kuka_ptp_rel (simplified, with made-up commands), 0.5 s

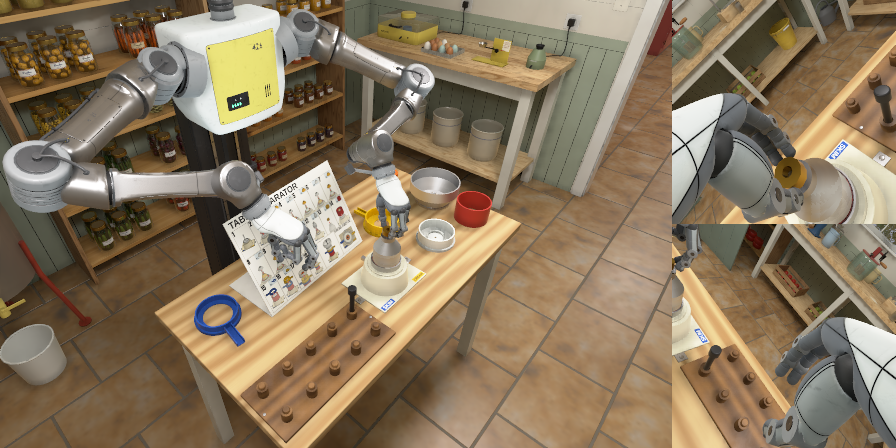R joints 48 75 -71 133 35 -52 61, 546 -233 282, 0 0 -100, 90 43 1, 48, tips 13 19 134, 25 83 135, 7 83 135, -11 43 71. L joints 52 47 -81 119 21 -67 79, 576 90 194, -1 -1 -100, -96 29 1, 33, tips 14 -25 134, 26 -75 136, 7 -75 135, -11 -44 71. Torso joints 870. Base. Camera 1124 -687 971, -54 56 -63, 72 69 -1

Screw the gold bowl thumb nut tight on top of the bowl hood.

R: PTP_REL {A1 0.02, A2 0.03, A3 0.01, A4 0.00, A5 0.05, A6 0.03, A7 -0.02}
R: GRIP(48.2)
L: PTP_REL {A1 5.29, A2 5.83, A3 -4.86, A4 -1.89, A5 9.56, A6 23.00, A7 -23.23}
L: GRIP(12.4)
L: SET_thumb({thumb_x 0.3, thumb_y -11.3, thumb_z -2.7})
L: SET_index({index_x -0.8, index_y 5.2, index_z -1.7})
L: SET_middle({middle_x -0.1, middle_y 4.7, middle_z -1.7})
L: SET_ring({ring_x 0.0, ring_y 0.1, ring_z -2.2})
